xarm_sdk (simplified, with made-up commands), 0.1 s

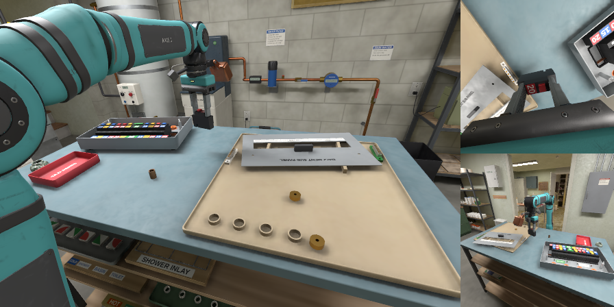R 669 254 1045, 0 -1 -100, -9 100 -1, 44. Base. Camera 191 -280 1268, 66 57 -49, 63 -78 -6
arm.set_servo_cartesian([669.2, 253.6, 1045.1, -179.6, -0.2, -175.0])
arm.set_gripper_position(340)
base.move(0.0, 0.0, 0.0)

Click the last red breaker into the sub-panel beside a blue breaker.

arm.set_servo_cartesian([667.9, 291.0, 1045.6, -179.9, 0.2, -186.0])
arm.set_gripper_position(262)
base.move(0.1, 0.1, 0.0)
